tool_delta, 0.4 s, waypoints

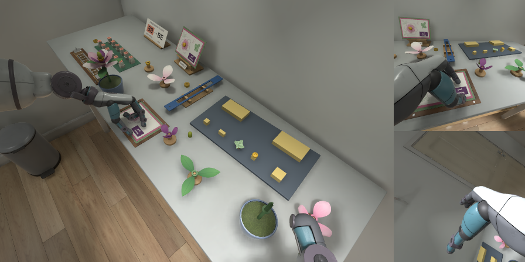R 160 187 12, 31 -7 95, 95 -2 -31, 119, tips 21 -14 152, 30 130 154, 6 130 155. L -223 595 475, 39 82 -42, -73 0 -68, 21, tips 21 -30 153, 22 -87 155, 8 -54 92. Camera 1473, 1 79 61, 100 -1 0

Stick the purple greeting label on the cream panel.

R501500500t500500500 L506503492491500494499t500500500i500500500m500499501
